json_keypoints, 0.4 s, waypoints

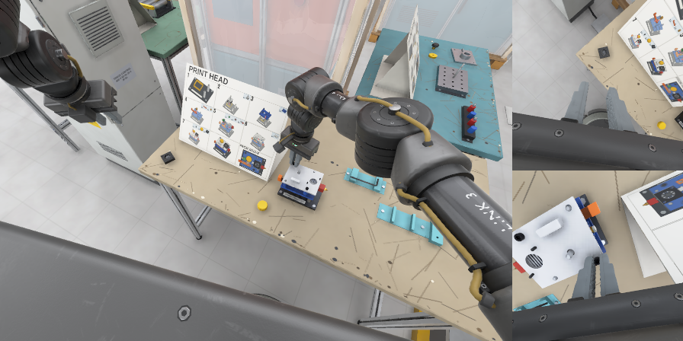R 602 8 962, 0 0 -100, 43 91 0, 8. L 436 464 1195, 36 15 -92, 39 -92 0, 27. Base. Head 14 55. Camera 119 18 1576, 55 14 -82, 25 -97 0
{"right": {"points": [602.4, 8.4, 1081.7, 596.2, -4.9, 961.7, 608.2, 20.7, 961.6]}, "left": {"points": [393.6, 445.8, 1305.3, 445.7, 442.7, 1194.8, 427.3, 485.6, 1194.8]}, "base": [0.0, 0.0, 0.000], "head": [0.251, 0.962]}

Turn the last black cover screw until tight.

{"right": {"points": [601.5, 8.4, 1081.5, 593.1, -11.4, 961.5, 611.5, 27.8, 961.5]}, "left": {"points": [394.0, 446.0, 1305.0, 446.1, 442.8, 1194.4, 427.7, 485.8, 1194.4]}}
